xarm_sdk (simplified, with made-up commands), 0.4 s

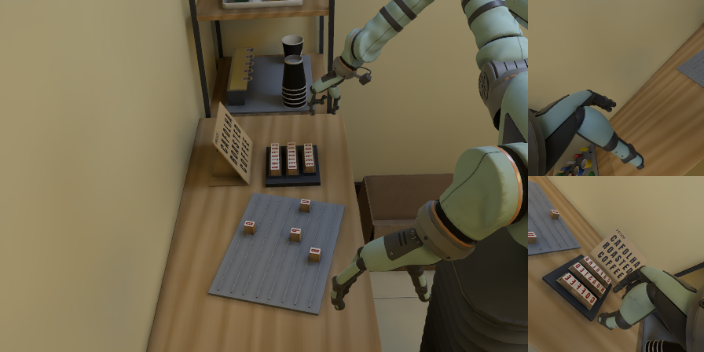R 410 -485 152, 0 1 -100, 100 0 0, 27, tips 12 12 104, 13 66 106, 6 37 62. L 392 324 392, 0 0 -100, -100 0 0, 81, tips 13 10 103, 18 -89 104, 3 -89 105. Base. Camera 491 738 903, 6 -78 -62, -100 -3 -6
right.set_servo_cartesian([410.1, -484.8, 151.6, 179.8, -0.6, 89.8])
right.set_gripper_position(283)
right.move_thumb(12.2, 12.0, 104.2)
right.move_index(13.1, 66.4, 105.6)
right.move_middle(5.7, 36.6, 61.9)
left.set_servo_cartesian([391.5, 323.9, 391.7, 179.9, 0.0, -90.0])
left.set_gripper_position(850)
left.move_thumb(12.7, 10.3, 103.3)
left.move_index(17.8, -89.0, 104.3)
left.move_middle(3.4, -89.5, 105.3)
base.move(0.0, 0.0, 0.0)

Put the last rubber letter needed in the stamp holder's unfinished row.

finish()
